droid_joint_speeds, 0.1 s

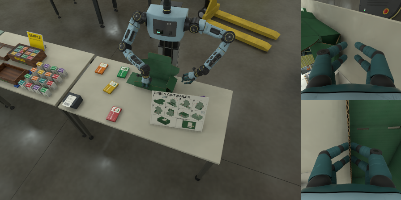R joints 42 24 -67 90 47 -89 -117, 434 -77 849, 0 0 -100, -99 11 0, 0, tips 18 -9 127, 19 4 126, -19 5 126, -19 -8 127. L joints 0 84 -49 114 118 -34 -88, 296 240 862, 6 -67 -74, -14 73 -67, 16, tips 18 16 131, 19 -16 131, -19 -17 131, -19 17 131. Torso joints 794. Base. Camera 1423 316 2190, -52 -20 -83, -29 96 -4

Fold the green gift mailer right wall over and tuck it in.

[0.00, 0.00, 0.00, 0.00, 0.00, 0.00, 0.00, 1.00, 0.000, 0.000, 0.000, 0.000, 0.000, 0.000, 0.000, 0.000, 0.000, 0.000, 0.000, 0.000, 0.63, -0.78, 0.04, -0.49, -0.67, -0.79, 0.28, 0.75, 0.000, 0.025, 0.000, 0.000, -0.023, 0.003, 0.000, -0.024, 0.003, 0.000, 0.024, 0.002, 0.000, 0.000, 0.000, 0.00]
